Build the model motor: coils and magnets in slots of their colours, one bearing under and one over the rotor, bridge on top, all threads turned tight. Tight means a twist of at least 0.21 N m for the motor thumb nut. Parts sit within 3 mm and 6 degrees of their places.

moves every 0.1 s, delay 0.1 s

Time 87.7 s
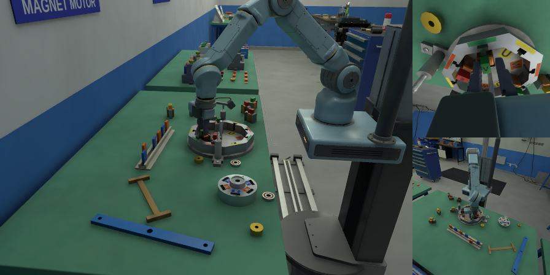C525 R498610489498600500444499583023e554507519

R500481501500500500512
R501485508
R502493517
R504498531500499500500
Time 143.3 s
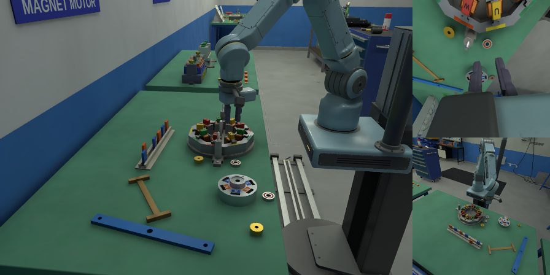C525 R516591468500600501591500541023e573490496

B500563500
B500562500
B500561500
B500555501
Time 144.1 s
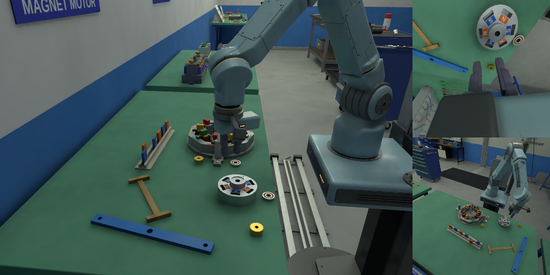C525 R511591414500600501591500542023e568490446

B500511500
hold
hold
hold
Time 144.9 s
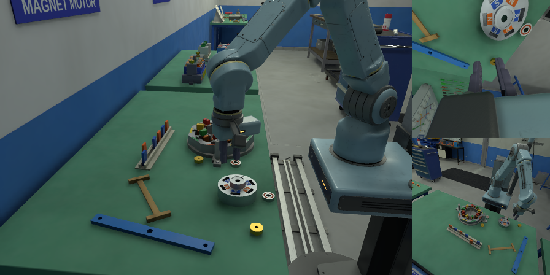C525 R510591409500600501591500542020e568490440

R490500518500503500500
R484500529500505500500
R479500540500507500500
R475500548500508500500
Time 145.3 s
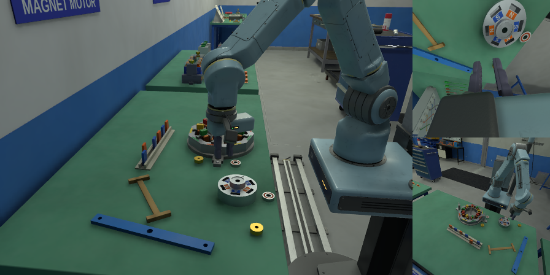C525 R506591416500600501593500538019e566490443

R472500553500509500500
R471500554500509500500
R472500553500508500500
R472501553500509500500
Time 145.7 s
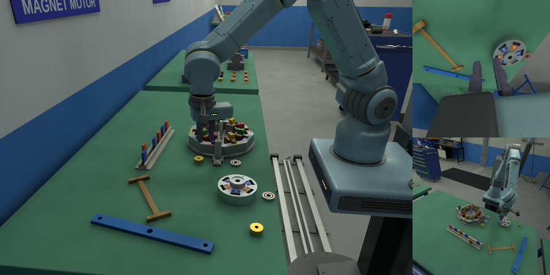C525 R495591438500600501597500525019e560492452

R472500552500509500500
R472500552500509500500
R473500552500508500500
R472501553500509500500
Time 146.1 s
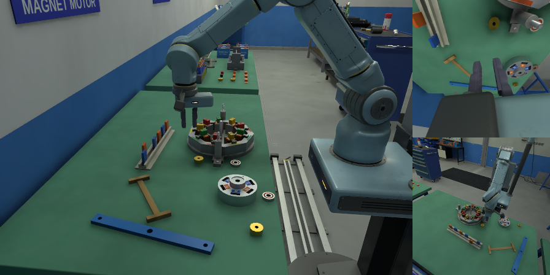C525 R483591462500600501599499512019e553497462

R472503552500509500500
R472505552500509500500
R473514552500508501500
R473523551500508501500
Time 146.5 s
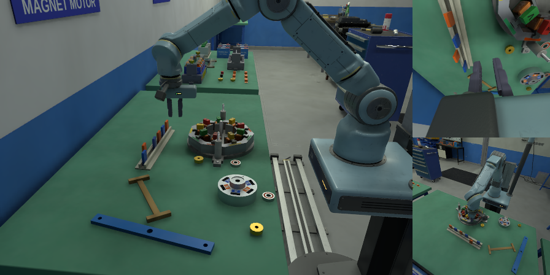C525 R471592485501600500600499498019e543506472

R475530546500508500500
R479531538500506500500
R486526527500504501500
R492519517500503501500
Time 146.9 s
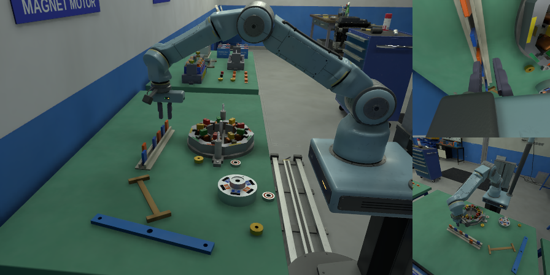C525 R460604505501600500599499487019e533522483

R496511507
R498505502
R500501500
hold
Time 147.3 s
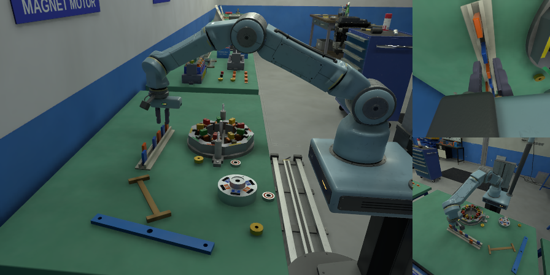C525 R458609510500600500599500485019e530528486

hold
hold
R500502500
R500504500
R500507500
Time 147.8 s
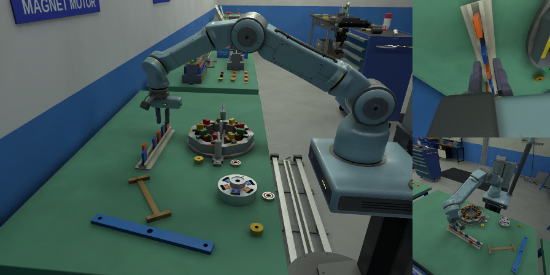C525 R458610510500600500599500485019e530527486

R500510500
R501512500e498505504
R502510500e499503503
R502506500e500501501
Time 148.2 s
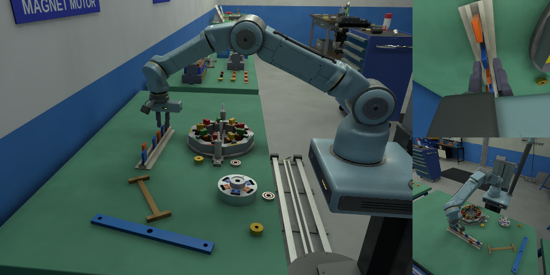C525 R458614510500600500599500485019e529529487

R501503499501500500481
hold
hold
hold
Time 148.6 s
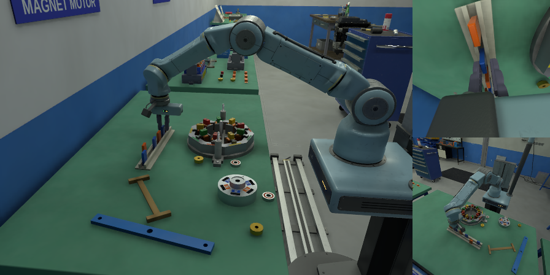C525 R459615510500600501599500485010e529529486

hold
hold
R500499500
R500496500
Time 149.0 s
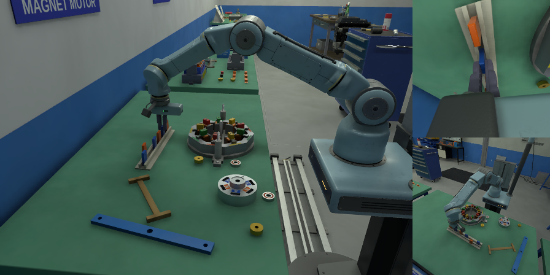C525 R459615510500600501599500485007e529529486

R500492500
R500481500
R500471500
R502467498
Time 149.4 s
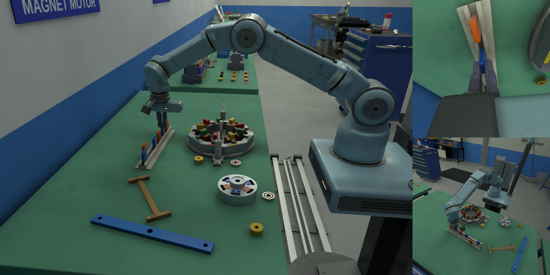C525 R459611510500600501599500485007e530527486

R505471494499499500500
R513480484499497499500
R522490474500496499500
R530496464501494500500
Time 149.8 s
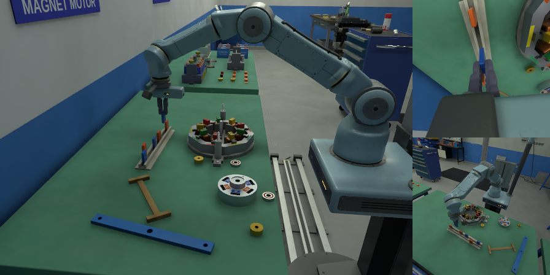C525 R462599507501600500599499487007e535519484

R536499458500493500500
R539499455500493500500
R539500454500493500500
R540500453500493499500
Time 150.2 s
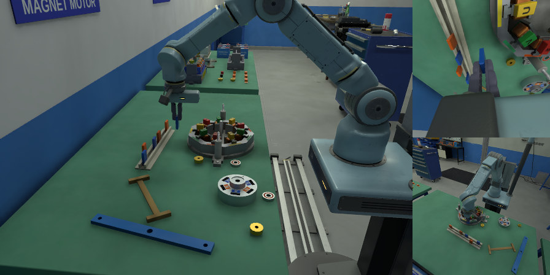C525 R476598489500600501600500497007e545504474

R539500454500493499500e524477482
R539499454500493499500
R539499455500493500500
R539500454500493500500
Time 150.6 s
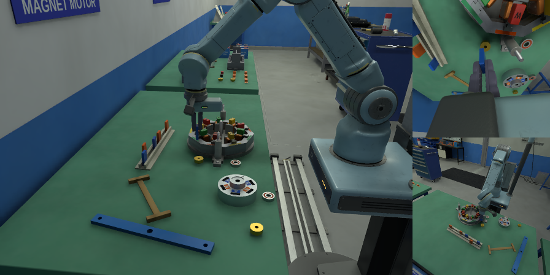C525 R493598468500600501600500508007e556494465

R539500454500493499500
R539499454499492499500
R539499454499492500500
R538500456500493500500
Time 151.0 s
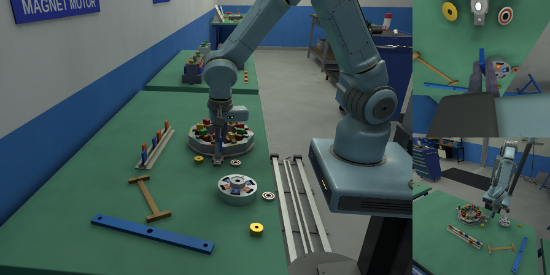C525 R510598448500600501598500519007e566487456

R535502459500494499500
R528508467500495500500
R521515475500496500500
R512518485
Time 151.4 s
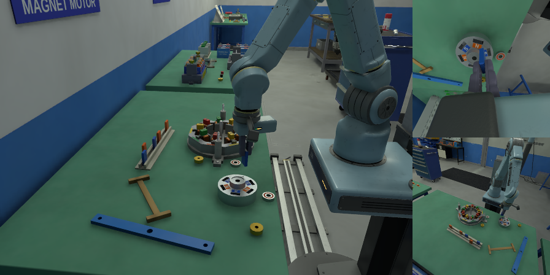C525 R525599430500600501596500528007e574484448

R506518494
R502513498500499500500
R500507499
hold
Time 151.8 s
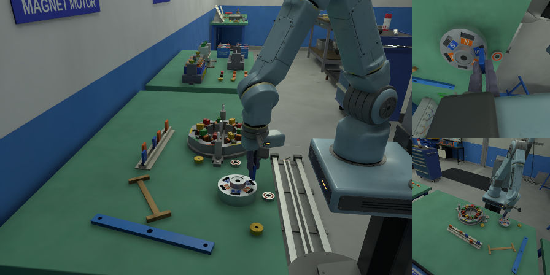C525 R529606426500600501595499530007e571487444

hold
hold
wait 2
R500501500499500500500
R500503500
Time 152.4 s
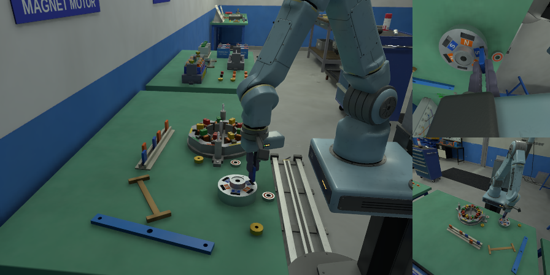C525 R529607426500600501595500531007e570487444

R500505500
R500505500
R500505500
R501506500
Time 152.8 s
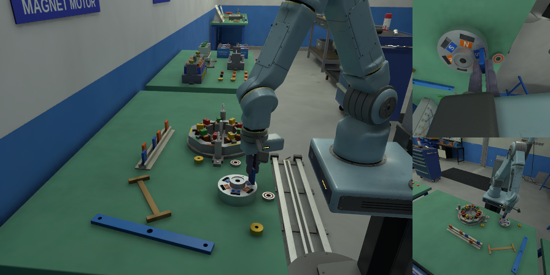C525 R529609426500600500595500531007e569488444

R500506500
R500506500
R500506501
R500507501
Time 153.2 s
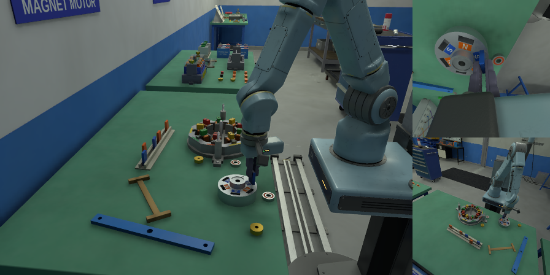C525 R529611426500600500595500531007e567490443

R500507500
R500507500
R500507501
R500507501
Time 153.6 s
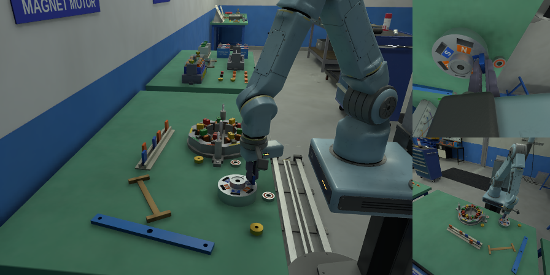C525 R529614426500600500595500531007e565491442

R500506500
R500505500
hold
R500502501
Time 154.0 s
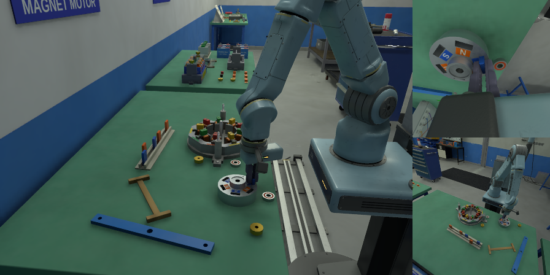C525 R529616425500600500595500531007e564492441

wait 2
R500501501500500500510
R500500501
R499498500
R498493500
R498482500
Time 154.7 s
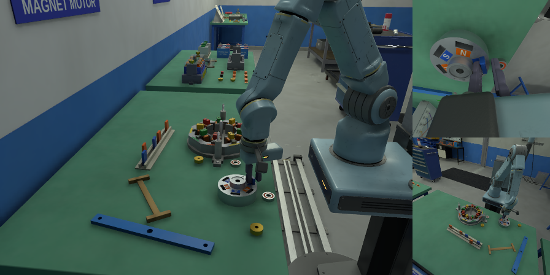C525 R529615426500600500595500531017e564492442

R497472502500500500503
R493465509500501500500
R487465519500503500500
R479471531500504500500
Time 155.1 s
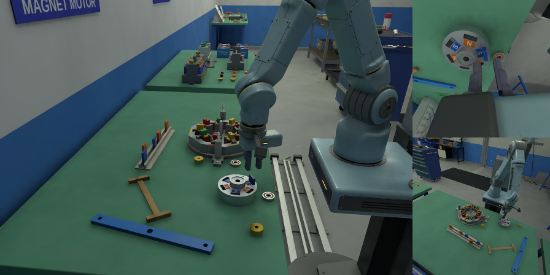C525 R527604427500600500595500530020e571486446

R474481539500505500500
R469491544500506500500e488503523
R466497546500507500500
R465500547500507500500
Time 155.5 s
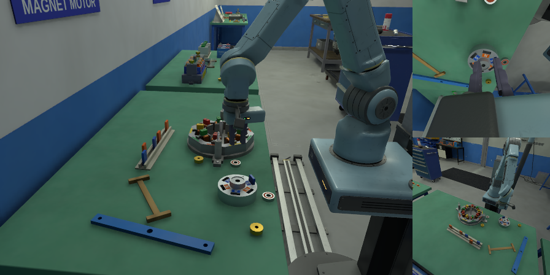C525 R516595444500600500597500523020e571484456

R466501547500507500500
R467501546500506500500
R466500546500506500500
R465500547501507500500
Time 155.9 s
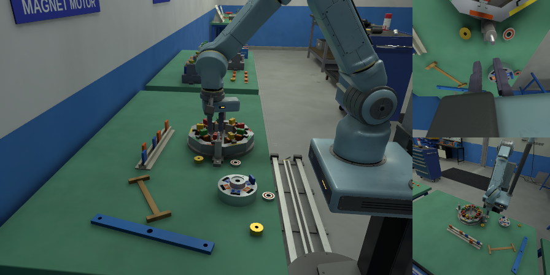C525 R501595464501600500599499513020e562489464

R466501547501507500500
R466501546500506500500
R465500547500507501500
R466500546500507501500
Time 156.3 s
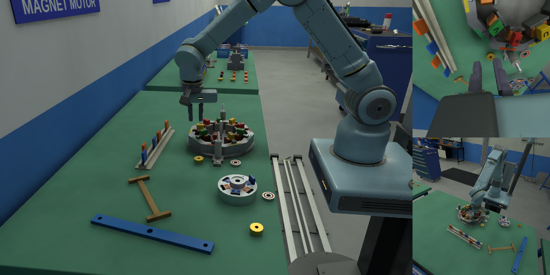C525 R486595486501600500600499503020e552497473

R466501546500506500500
R467507546500506500500
R468513545501506501500
R471521540501506501500
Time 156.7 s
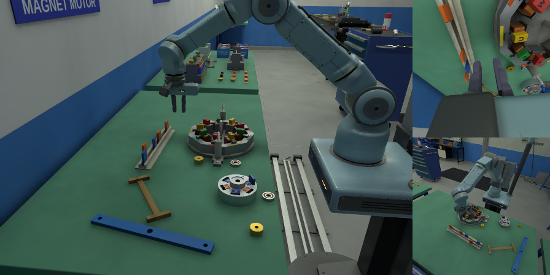C525 R472596506501600500600499493020e541510483

R476525532500505500500
R483523522500503500500
R489519514500502501500
R495512506
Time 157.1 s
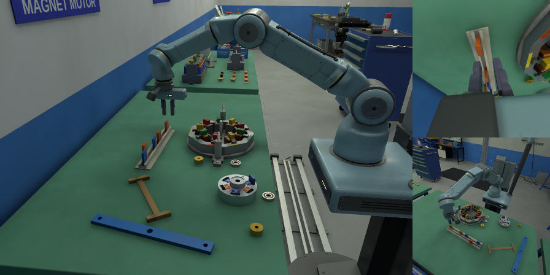C525 R461606521501600500599499485020e532526492

R499505502
R500501500
hold
hold
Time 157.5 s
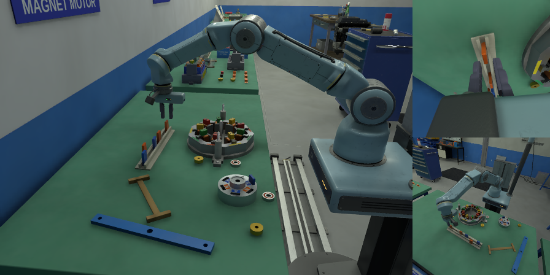C525 R460609523501600500599499484020e531529493

R500501499
R500503499
R500508499
R500511500
R501511500
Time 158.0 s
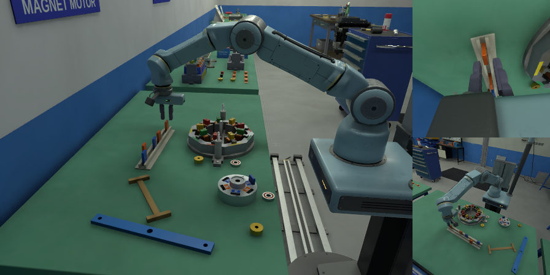C525 R460611522500600500599500484020e531530493

R502509500
R502507500
R501504499500500500480
hold
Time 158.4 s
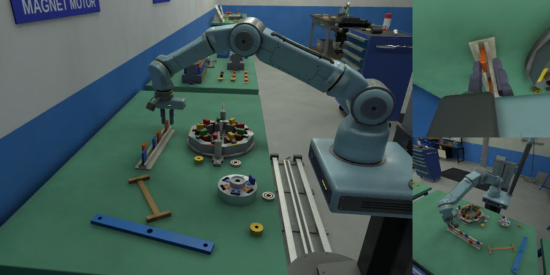C525 R461615522500600500599500484020e530531493

hold
hold
hold
hold
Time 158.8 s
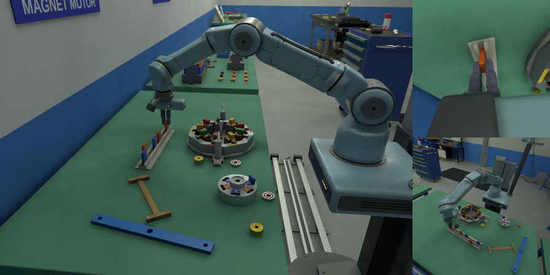C525 R461615522500600500599500484007e530531493

hold
R500497500
R501493500
R501482500
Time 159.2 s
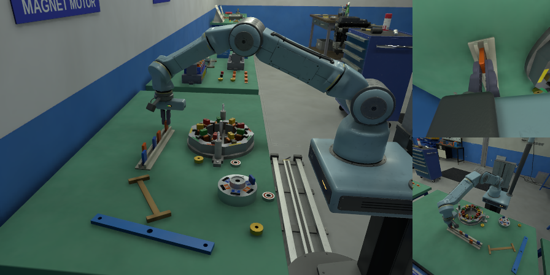C525 R461615522500600500599500484007e530531493

R502471497500499500500
R507463489500495500500
R514462480500490500500
R522469469500485500500e523459486
